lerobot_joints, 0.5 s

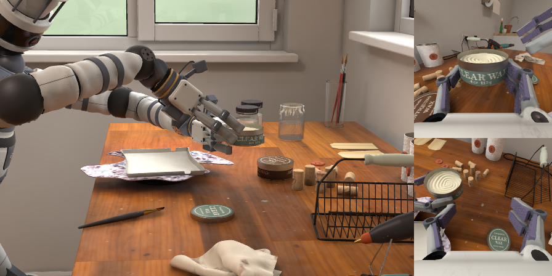R joints 151 64 75 111 72 58 38, 575 -270 154, 77 11 -63, 23 -97 11, 105. L joints 108 12 95 71 44 -1 34, 628 -158 107, 52 -86 -2, -86 -52 0, 83. Torso joints 312. Camera 411 -1655 452, 9 97 -22, 100 -9 1
{"right_j1.pos": 150.6, "right_j2.pos": 63.8, "right_j3.pos": 75.3, "right_j4.pos": 110.9, "right_j5.pos": 72.5, "right_j6.pos": 58.2, "right_j7.pos": 37.7, "right_grip.pos": 88, "left_j1.pos": 108.1, "left_j2.pos": 11.9, "left_j3.pos": 94.7, "left_j4.pos": 70.6, "left_j5.pos": 43.6, "left_j6.pos": -0.8, "left_j7.pos": 34.4, "left_grip.pos": 69, "t1.pos": 311.8}

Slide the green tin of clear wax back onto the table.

{"right_j1.pos": 147.5, "right_j2.pos": 47.3, "right_j3.pos": 77.5, "right_j4.pos": 96.6, "right_j5.pos": 81.0, "right_j6.pos": 51.2, "right_j7.pos": 28.7, "right_grip.pos": 88, "left_j1.pos": 108.1, "left_j2.pos": 11.9, "left_j3.pos": 94.7, "left_j4.pos": 70.6, "left_j5.pos": 43.6, "left_j6.pos": -0.8, "left_j7.pos": 34.4, "left_grip.pos": 58, "t1.pos": 311.8}
